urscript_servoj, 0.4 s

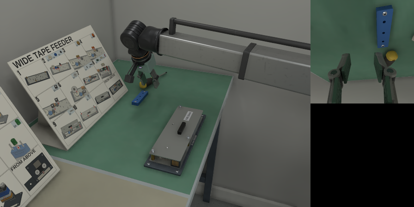R joints 9 93 227 228 -26 -92 -92, 941 -237 89, -5 -43 -90, 99 -13 1, 41. Torso joints 580. Base. Camera 578 673 561, 30 -81 -50, -94 -35 0
servoj([0.1536, 1.6189, 0.227, 0.228, -0.4463, -1.6005, -1.6081])
rq_move(146)
set_torso([0.580])
set_base([0.000, 0.000, 0.0000])

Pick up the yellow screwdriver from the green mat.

servoj([0.3223, 1.6345, 0.267, 0.268, -0.1302, -1.6163, -1.6978])
rq_move(136)
